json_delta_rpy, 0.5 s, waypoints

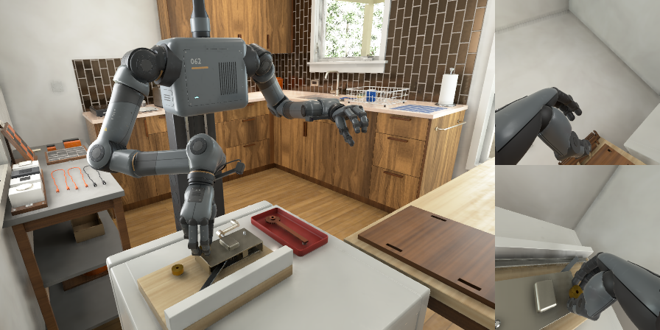R 496 -259 81, 2 0 -100, 71 -70 1, 25, tips 16 26 124, 25 67 125, 6 68 125, -14 43 56. L 509 251 254, 70 -30 -65, -60 25 -76, 48, tips 17 -15 124, 26 -79 125, 6 -79 125, -13 -40 66. Camera 1046 -506 482, -78 53 -33, 57 82 -4

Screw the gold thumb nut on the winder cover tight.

{"right": {"position": {"x": -3.5, "y": 0.0, "z": 1.8}, "rotation": {"roll": -0.5, "pitch": 0.4, "yaw": 63.0}, "grip": 0.38, "thumb": {"thumb_x": 0.0, "thumb_y": -5.9, "thumb_z": 0.0}, "index": {"index_x": 0.1, "index_y": 6.1, "index_z": 0.2}, "middle": {"middle_x": 0.0, "middle_y": 5.0, "middle_z": -0.1}, "ring": {"ring_x": 0.2, "ring_y": -2.0, "ring_z": 8.7}}, "left": {"position": {"x": -0.5, "y": -1.3, "z": 0.6}, "rotation": {"roll": 0.1, "pitch": 0.0, "yaw": 0.0}, "thumb": {"thumb_x": -0.1, "thumb_y": -0.1, "thumb_z": 0.0}, "index": {"index_x": 0.0, "index_y": -0.1, "index_z": 0.0}, "middle": {"middle_x": 0.0, "middle_y": 0.1, "middle_z": -0.1}, "ring": {"ring_x": -0.1, "ring_y": -0.1, "ring_z": -0.1}}}
